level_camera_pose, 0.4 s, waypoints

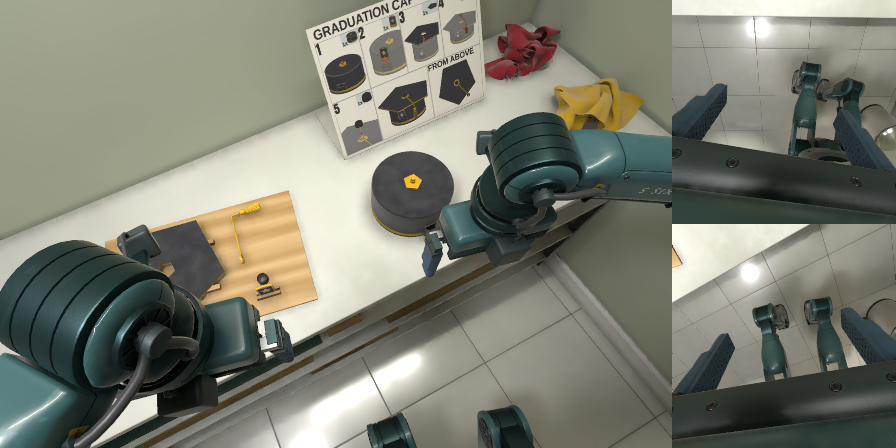R 147 475 199, 0 100 0, 97 0 23, 110. L -139 391 53, 0 100 0, 97 0 24, 110. Base. Camera 754, -6 88 47, 100 7 0
R537619300500600500597500523110 L465598263500600500597500524110 B500500500

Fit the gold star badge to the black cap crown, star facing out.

R537619301500600500597500523110 L466598264500600500597500523110 B575455516
